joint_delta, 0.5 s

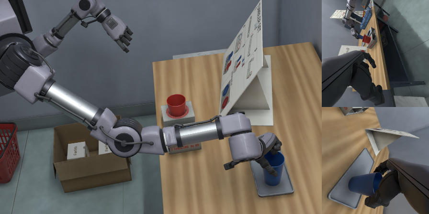R joints 39 36 51 64 -65 -100, 634 -556 89, 46 -26 -85, 49 87 0, 68, tips 15 5 124, 24 88 126, 5 87 125, -11 40 66, -27 38 59. L joints 7 19 120 53 -91 -75, 480 241 123, 44 2 -90, -4 100 0, 33, tips 16 -14 111, 24 -79 112, 5 -43 74, -11 -40 66, -27 -38 59. Torso joints 490. Base. Camera 8 -1404 1253, 25 71 -66, 90 -42 -12

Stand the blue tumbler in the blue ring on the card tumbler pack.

R500500500500500500476t501518499i500490499m500491499r500499497l500500498 Lt500500500i500500501m500500500r500500500l500500499 B500500500
